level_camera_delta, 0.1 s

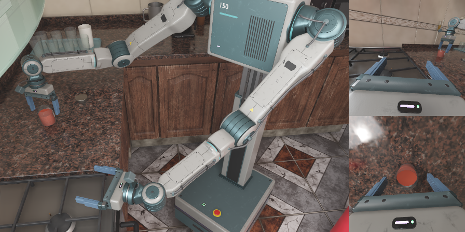R -558 751 939, -1 100 -8, -97 1 24, 110. L -260 714 525, -97 0 23, 23 0 97, 110. Camera 820, 0 64 77, 100 -1 0

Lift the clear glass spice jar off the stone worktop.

R499519498500500501500 L500500500
